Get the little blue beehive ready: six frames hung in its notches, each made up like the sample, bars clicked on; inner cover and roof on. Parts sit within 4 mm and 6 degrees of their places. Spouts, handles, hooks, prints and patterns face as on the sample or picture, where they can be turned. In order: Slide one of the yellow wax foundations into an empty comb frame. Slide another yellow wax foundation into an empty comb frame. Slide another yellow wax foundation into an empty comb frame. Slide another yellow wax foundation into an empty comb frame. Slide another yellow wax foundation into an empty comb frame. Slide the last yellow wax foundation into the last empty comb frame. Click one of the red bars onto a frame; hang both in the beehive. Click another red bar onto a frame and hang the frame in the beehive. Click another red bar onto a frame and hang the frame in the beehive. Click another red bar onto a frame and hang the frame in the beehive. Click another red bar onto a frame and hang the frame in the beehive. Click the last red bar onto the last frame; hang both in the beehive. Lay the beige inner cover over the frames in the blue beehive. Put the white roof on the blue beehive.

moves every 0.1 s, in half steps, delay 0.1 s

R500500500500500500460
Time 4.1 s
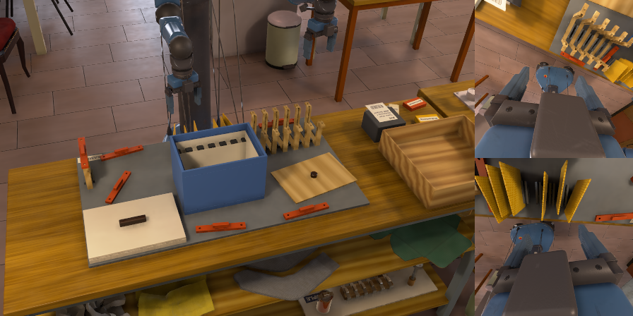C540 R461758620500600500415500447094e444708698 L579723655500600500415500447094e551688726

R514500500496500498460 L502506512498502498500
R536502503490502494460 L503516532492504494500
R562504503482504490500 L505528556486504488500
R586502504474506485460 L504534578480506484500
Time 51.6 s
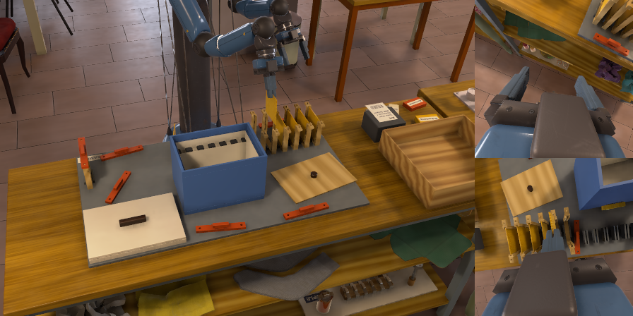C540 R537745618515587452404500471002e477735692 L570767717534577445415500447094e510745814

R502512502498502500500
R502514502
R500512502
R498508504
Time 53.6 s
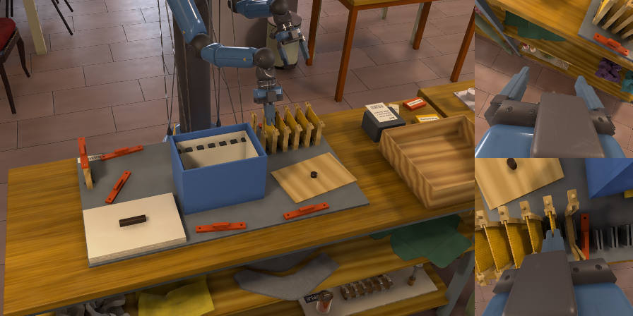C540 R538773618512590458404500472002e473738695 L570767717534577445415500447094e510745814

hold
R500498500500500500512
hold
hold
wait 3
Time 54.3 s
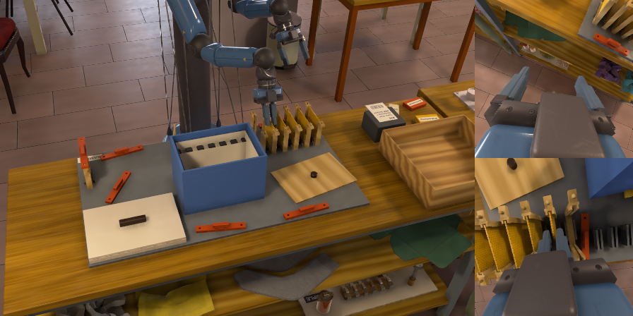C540 R538773618512590458404500472014e473738695 L570767717534577445415500447094e510745814

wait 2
R500478500
R496456500500500500503
R486438498
R470432495498502500500
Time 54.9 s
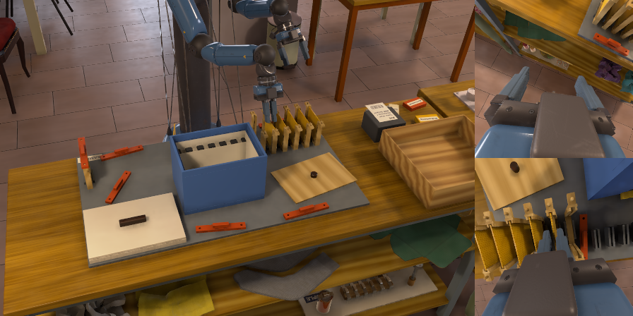C540 R537769618513590458404500471014e473737694 L570767717534577445415500447094e510745814

R438454489496506500500
R410484482496510502500
R396498482496510502500
R394500482494510500500
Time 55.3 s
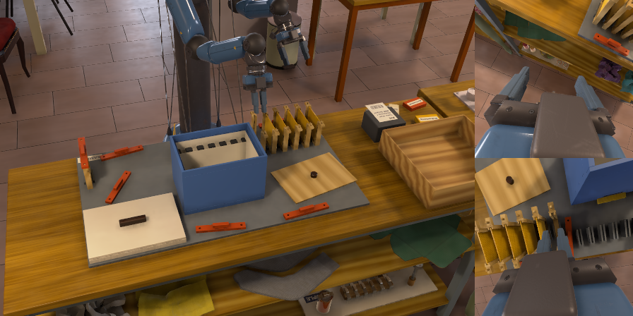C540 R525759615511589456403499475017e468739694 L570767717534577445415500447094e510745814

R396502482494510500500
R398502482494510502500
R398500482494510502500
R398500482496510502500
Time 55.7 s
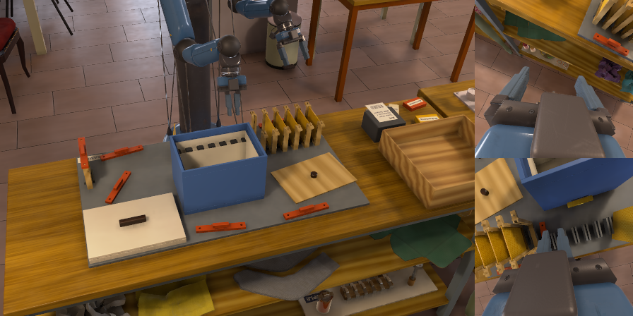C540 R501759611507587451402498483017e457745698 L570767717534577445415500447094e510745814

R396500482496512502500
R396500482494512502500
R396502484494510500500
R398502484494510500500
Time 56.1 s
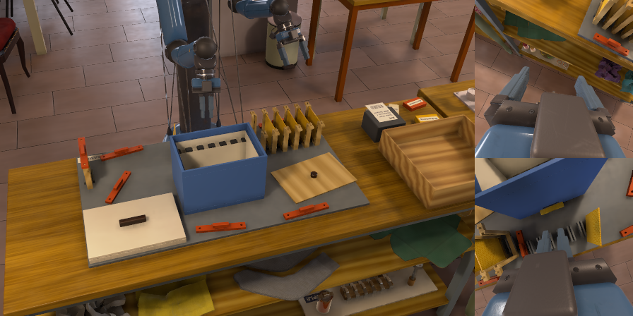C540 R479759607503585448400497491017e448747702 L570767717534577445415500447094e510745814

R400502484494510502500
R406508484496510502500
R438524489
R474536495498502500500
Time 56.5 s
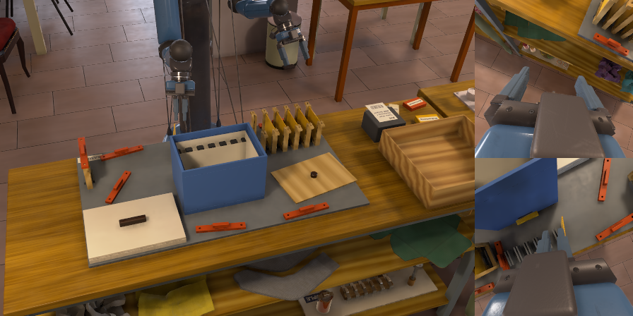C540 R456760603499583444400497498017e442749705 L570767717534577445415500447094e510745814

R494526500
hold
hold
R500500500
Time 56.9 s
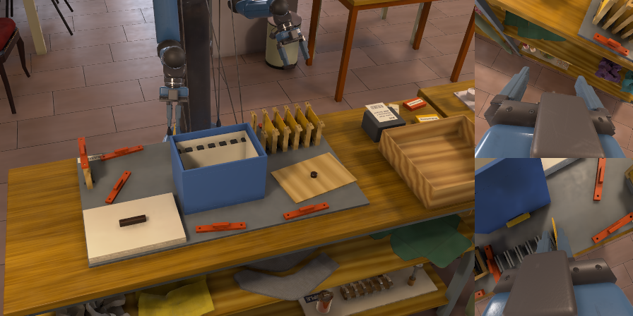C540 R453765603498583444400497499017e440750707 L570767717534577445415500447094e510745814

hold
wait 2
R500512500500500498500
R498524498500498496500
R498530498500498496500
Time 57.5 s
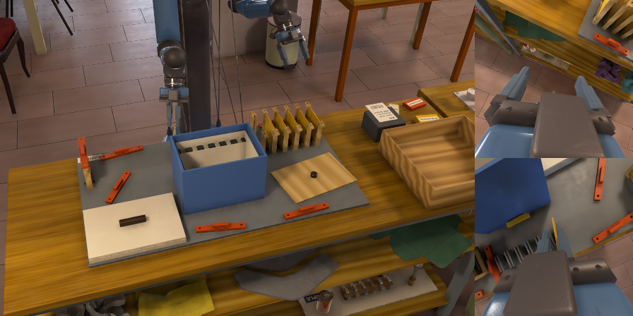C540 R453766603499583444400498499017e440750708 L570767717534577445415500447094e510745814

R498532500
R500530500
R500524500498500500497
R500514500
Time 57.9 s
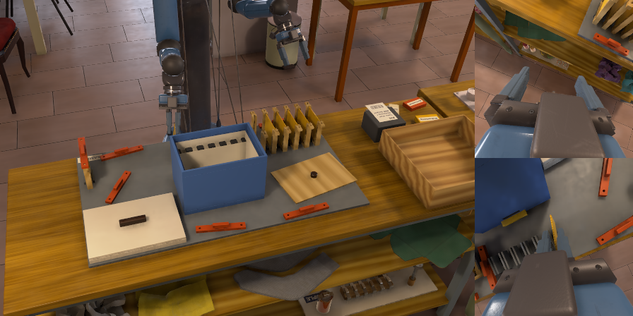C540 R452773602501583444400499498017e440750710 L570767717534577445415500447094e510745814

R500506502
R500502500500500500497
R500500500
R500498500500500500497
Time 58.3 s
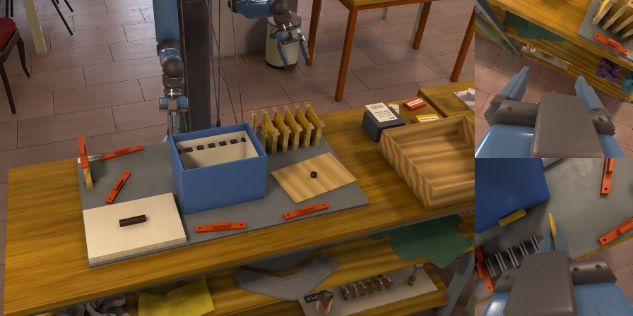C540 R453775602501582443400499498011e439750711 L570767717534577445415500447094e510745814

hold
R500500500500500500497
hold
hold
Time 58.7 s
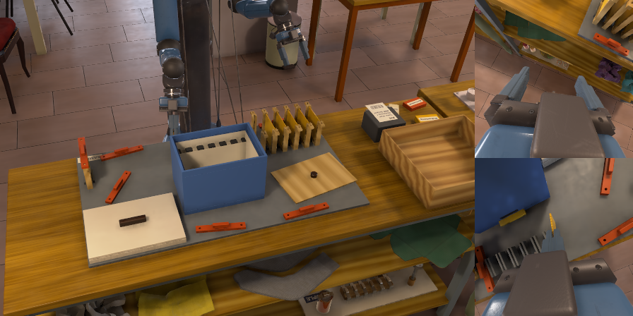C540 R453775602501582443400499498002e439750711 L570767717534577445415500447094e510745814

R500480500
R502456500
R510436502
R526428505500498500500
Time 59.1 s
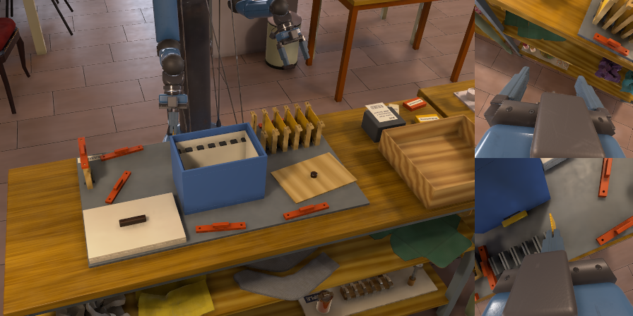C540 R453771602501582443400499498002e440750710 L570767717534577445415500447094e510745814

R556440509498494500500
R582456514498490500500
R594466514498490498500
R598470516498490498500
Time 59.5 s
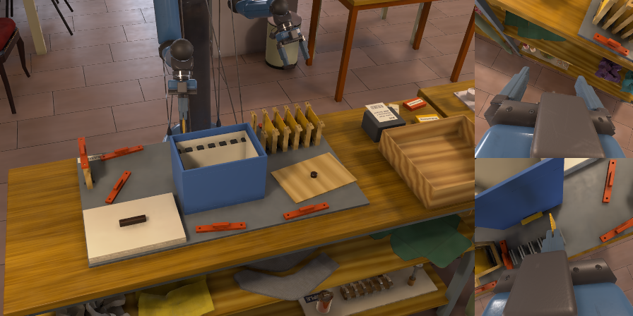C540 R464758604503582442400499494002e443749705 L570767717534577445415500447094e510745814

R598470516496490500500
R596470516496490500500
R596470514498488498500
R596470516498488500500
